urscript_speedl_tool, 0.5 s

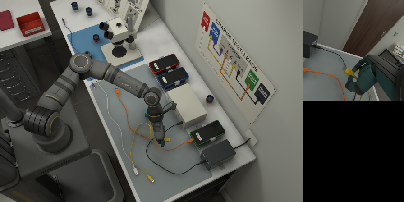R 54 1188 485, 23 97 -6, -9 -4 -100, 5, tips 15 26 91, 15 50 93, 6 38 53. Base. Camera 1300, 0 87 50, 100 0 0

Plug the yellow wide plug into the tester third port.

speedl(in_tool([0.001, 0.003, 0.001, 0.00, 0.00, 0.00]), a=5)
rq_move(255)
set_thumb([0.000, 0.000, 0.000])
set_index([0.000, 0.000, 0.000])
set_middle([0.000, 0.000, 0.000])
set_base([0.003, 0.098, 0.000])
